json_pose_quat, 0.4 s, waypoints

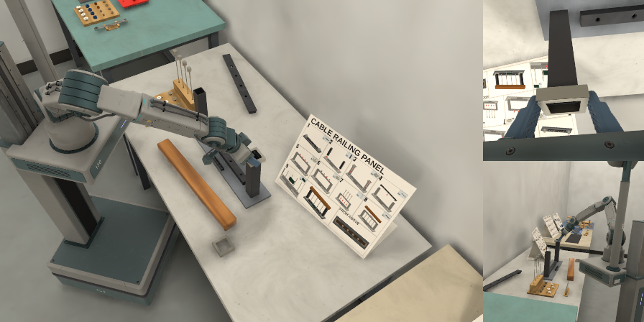R 677 45 228, 40 40 -83, -71 71 0, 57. Base. Camera 849 -771 1220, -15 62 -77, 97 24 0
{"arm": {"position": [0.677, 0.045, 0.228], "rotation": [0.273, -0.366, 0.883, 0.112], "gripper": 0.057}, "base": [0.000, 0.000, 0.000]}

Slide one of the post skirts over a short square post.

{"arm": {"position": [0.676, 0.045, 0.087], "rotation": [0.317, -0.359, 0.868, 0.133], "gripper": 0.045}}
